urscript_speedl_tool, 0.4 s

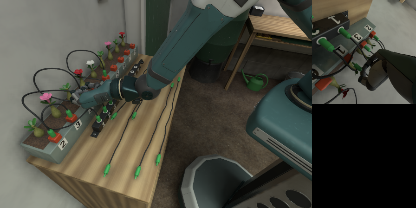R -232 345 381, -77 13 62, -61 10 -78, 0, tips 17 38 107, 19 51 108, 7 45 63. Base. Camera 1335, 4 72 69, 100 -6 0

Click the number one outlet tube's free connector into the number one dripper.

speedl(in_tool([0.016, 0.002, 0.003, 0.01, 0.01, -0.01]), a=5)
rq_move(255)
set_thumb([0.000, 0.000, 0.000])
set_index([0.000, 0.000, 0.000])
set_middle([0.000, 0.000, 0.000])
set_base([0.000, 0.000, 0.000])
